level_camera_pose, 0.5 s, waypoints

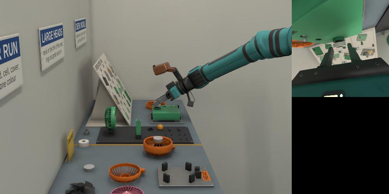R 56 431 1536, -80 57 21, -25 0 -97, 43. Base. Camera 509, 0 26 97, 100 -1 0
R514608634420557521475500403043 B500500500

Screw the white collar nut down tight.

R514608634436575517475500403043
